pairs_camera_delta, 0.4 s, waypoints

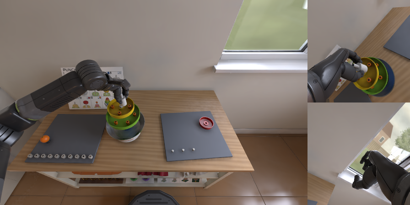R 398 -318 278, -1 24 97, 0 -97 24, 26, tips 16 19 106, 16 76 107, 6 44 74, -10 41 66, -21 39 60. L -148 -17 586, 0 69 72, -27 70 -67, 23, tips 15 -28 124, 24 -65 125, 7 -66 125, -10 -43 56, -22 -41 51. Base. Head 0 46. Camera 1461, 0 -69 -72

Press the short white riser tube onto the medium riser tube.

R: position x=+0 y=+0 z=+0 rotation rx=+0.0 ry=+0.0 rz=+0.0 grip=-1 thumb thumb_x=+0 thumb_y=+0 thumb_z=+0 index index_x=+0 index_y=+0 index_z=+0 middle middle_x=+0 middle_y=+0 middle_z=+0 ring ring_x=+0 ring_y=+0 ring_z=+0 little little_x=+0 little_y=+0 little_z=-1 | L: position x=-21 y=+2 z=+13 rotation rx=+0.0 ry=-0.5 rz=-0.4 grip=-15 thumb thumb_x=+2 thumb_y=-22 thumb_z=-7 index index_x=-1 index_y=+11 index_z=-4 middle middle_x=+0 middle_y=+11 middle_z=-4 ring ring_x=+0 ring_y=+0 ring_z=+0 little little_x=+1 little_y=+1 little_z=+1 | base forward=+0 left=+0 turn_left=+0.0
